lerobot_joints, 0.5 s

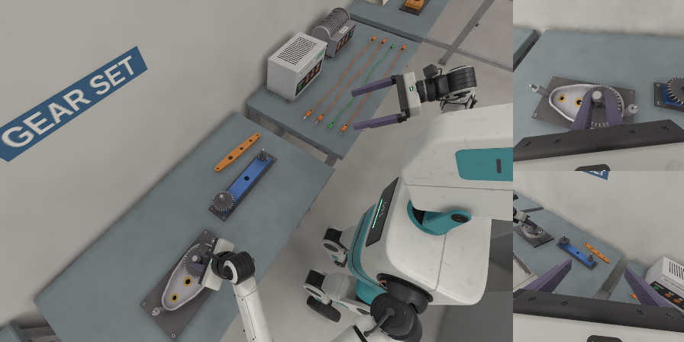R joints 96 97 -28 141 -67 82 31, 330 -272 363, 80 27 -54, 37 -92 8, 128. L joints 53 59 -41 112 -134 87 50, 579 360 112, 62 14 -77, 22 -98 0, 25. Torso joints 330. Base. Camera 339 367 922, 25 -43 -87, -87 -49 -1
{"right_j1.pos": 96.2, "right_j2.pos": 96.6, "right_j3.pos": -28.2, "right_j4.pos": 140.7, "right_j5.pos": -66.6, "right_j6.pos": 82.0, "right_j7.pos": 30.8, "right_grip.pos": 100, "left_j1.pos": 53.4, "left_j2.pos": 58.6, "left_j3.pos": -40.7, "left_j4.pos": 111.6, "left_j5.pos": -133.6, "left_j6.pos": 87.0, "left_j7.pos": 49.8, "left_grip.pos": 20, "t1.pos": 330.0, "forward.pos": 0.0, "left.pos": 0.0, "turn_left.pos": 0.0}

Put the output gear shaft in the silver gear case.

{"right_j1.pos": 96.3, "right_j2.pos": 97.2, "right_j3.pos": -28.4, "right_j4.pos": 140.8, "right_j5.pos": -66.3, "right_j6.pos": 81.6, "right_j7.pos": 30.4, "right_grip.pos": 100, "left_j1.pos": 52.6, "left_j2.pos": 59.1, "left_j3.pos": -40.7, "left_j4.pos": 112.5, "left_j5.pos": -134.1, "left_j6.pos": 86.4, "left_j7.pos": 50.5, "left_grip.pos": 0, "t1.pos": 330.4, "forward.pos": 0.0, "left.pos": 0.0, "turn_left.pos": 0.0}
